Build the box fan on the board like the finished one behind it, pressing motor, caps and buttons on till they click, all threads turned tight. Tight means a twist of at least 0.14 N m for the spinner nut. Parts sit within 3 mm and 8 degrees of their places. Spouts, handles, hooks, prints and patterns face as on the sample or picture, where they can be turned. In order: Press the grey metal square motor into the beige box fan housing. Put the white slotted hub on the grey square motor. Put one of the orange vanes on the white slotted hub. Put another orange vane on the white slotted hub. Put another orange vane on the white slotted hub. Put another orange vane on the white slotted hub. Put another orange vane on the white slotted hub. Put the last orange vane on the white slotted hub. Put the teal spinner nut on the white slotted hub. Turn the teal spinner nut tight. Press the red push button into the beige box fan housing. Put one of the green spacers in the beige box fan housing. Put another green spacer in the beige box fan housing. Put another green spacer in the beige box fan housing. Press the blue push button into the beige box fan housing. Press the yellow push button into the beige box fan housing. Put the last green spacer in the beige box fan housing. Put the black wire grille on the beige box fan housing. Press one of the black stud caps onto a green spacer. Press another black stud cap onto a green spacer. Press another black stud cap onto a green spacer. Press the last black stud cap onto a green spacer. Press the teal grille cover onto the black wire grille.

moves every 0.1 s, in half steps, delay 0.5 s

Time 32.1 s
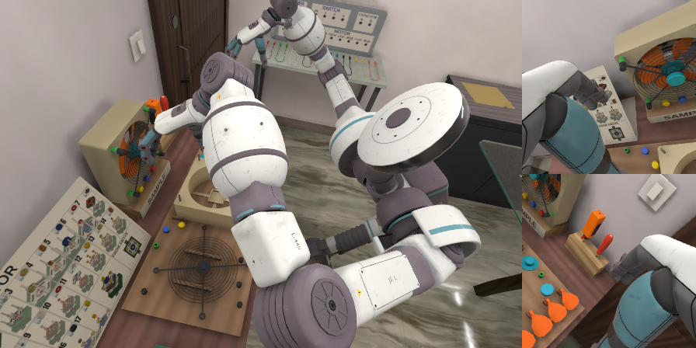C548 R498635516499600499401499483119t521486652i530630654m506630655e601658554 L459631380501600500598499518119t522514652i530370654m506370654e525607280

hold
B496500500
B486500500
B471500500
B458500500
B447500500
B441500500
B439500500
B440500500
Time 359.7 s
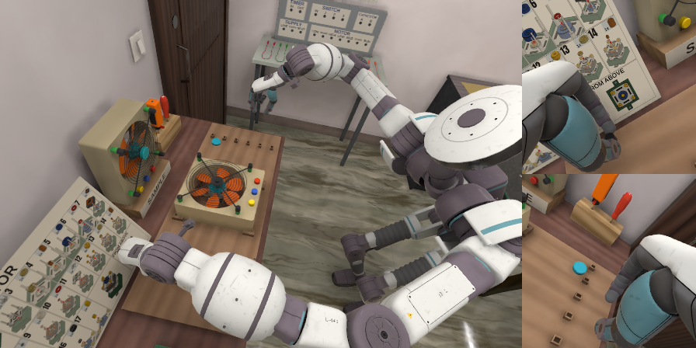C548 R516670491500600500402500520013t522534653i523582654m509554593e624650559 L440696336504599513596500472002t521459653i524428655m509445579e570653280

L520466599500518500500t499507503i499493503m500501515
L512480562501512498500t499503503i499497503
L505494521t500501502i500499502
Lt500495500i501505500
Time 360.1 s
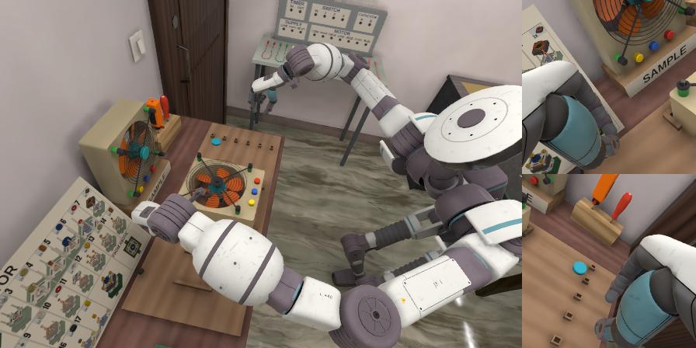C548 R516669491500600500402500520013t522534653i523582654m509554593e624650559 L444686358506599512590500457000t522452651i525435653m509444578e566649288

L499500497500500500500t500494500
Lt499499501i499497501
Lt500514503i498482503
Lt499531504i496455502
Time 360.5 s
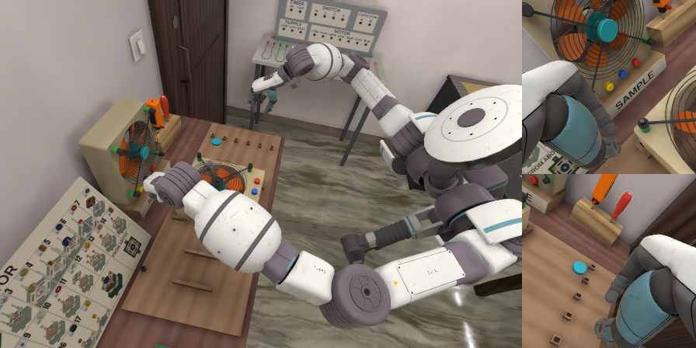C548 R516670491500600500402500520013t522534653i523582654m509554593e624650559 L447680375508599511585499447000t521456653i524431656m509446591e562646298

Lt501545501i498452499
Lt502538498i499456495
Lt501527496
Lt500520495i500485496
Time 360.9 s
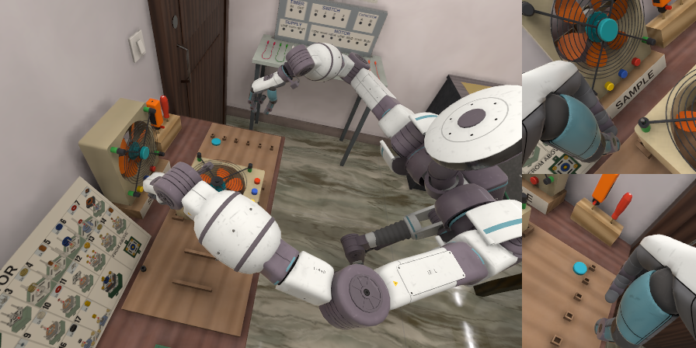C548 R516669490500600500402500520013t522534653i523582654m509554593e624650559 L447680374508599511585499447000t521453654i525432656m509445593e562646298

hold
hold
hold
L495506488496504503500t500494501i500502500
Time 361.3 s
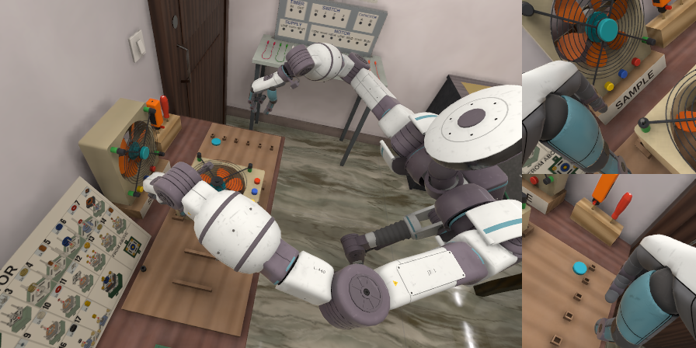C548 R516669490500600500402500520013t522534653i523582654m509554593e624650559 L447680374508599511585499447065t522498656i522380656m509445593e562646298

L490514475490510506500t500490502i500505502
L486520466486514511500t499487501i499507501
L483522462482518513500t499488500i499509501
L484524461481518515500t500489500i500510501
